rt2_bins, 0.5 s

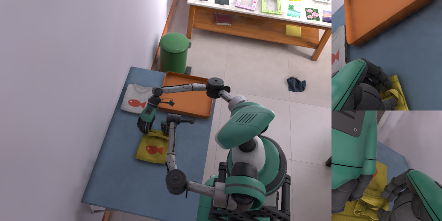R 604 -156 43, 0 30 -95, 25 92 29, 21, tips 15 29 125, 21 64 126, 4 64 126, -13 65 122, -28 67 109. L 477 -157 42, -1 30 -96, -27 92 29, 20, tips 15 -29 124, 21 -65 125, 4 -64 125, -13 -65 122, -27 -67 109. Base. Camera 347 862 1705, 9 -57 -81, -98 -21 4

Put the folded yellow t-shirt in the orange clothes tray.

0 128 128 130 126 128 128 200 128 128 128 128 128 128 128 128 128 128 128 128 128 128 128 128 127 130 126 128 128 202 128 128 128 128 128 128 128 128 128 128 128 128 128 128 128 128 128 128
